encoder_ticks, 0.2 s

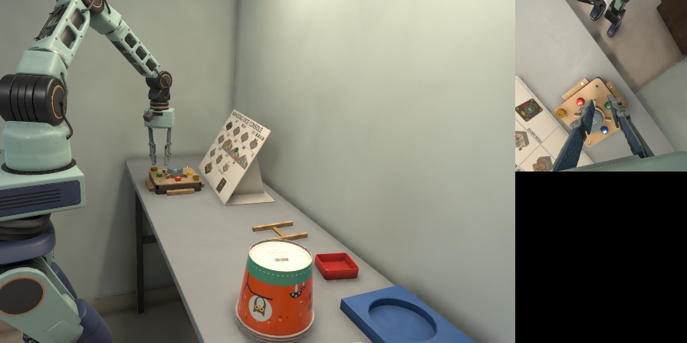R joints -58 46 -29 94 28 47 142, 457 325 121, 1 -1 -100, -82 57 -1, 32. Torso joints 416. Base. Camera -97 -976 543, 58 75 -31, 80 -59 7
1390,2577,1721,3116,2363,2578,3664,32,416,0,0,2048

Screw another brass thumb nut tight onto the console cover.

1390,2576,1721,3116,2363,2578,3663,32,416,-7,-32,2048
